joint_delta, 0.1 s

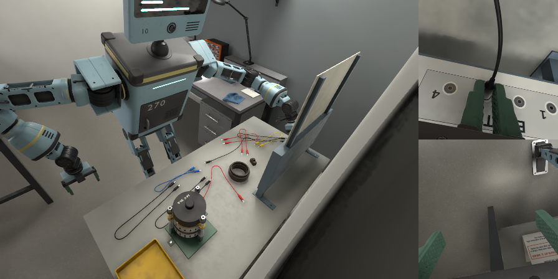R joints 86 109 -147 130 -164 32 -120, 28 -447 715, 0 2 -100, 0 100 2, 110. L joints 76 65 -61 73 73 -48 7, 608 549 864, 55 1 -84, -1 100 1, 11. Torso joints 443. Base. Camera 809 -444 1563, -50 56 -66, 69 72 9

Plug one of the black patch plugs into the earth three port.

R498497504501505503499500 L503484503476497516490489
